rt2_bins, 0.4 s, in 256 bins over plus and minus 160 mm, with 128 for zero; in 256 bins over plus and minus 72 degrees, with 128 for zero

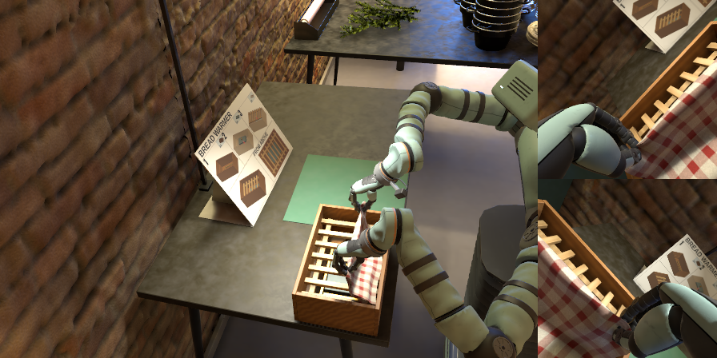R 541 120 947, 0 0 -100, 100 1 0, 0, tips 14 35 103, 18 47 105, 3 46 104. L 540 335 948, -1 -1 -100, -100 -1 1, 0, tips 13 -37 102, 17 -48 105, 3 -47 104. Base. Camera 423 1090 1868, 28 -72 -64, -95 -29 -9

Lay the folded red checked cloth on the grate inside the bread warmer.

0 165 128 95 128 128 128 255 128 128 128 128 128 128 128 128 128 164 128 96 128 128 128 255 128 128 128 128 128 128 128 128 128 128 128 128
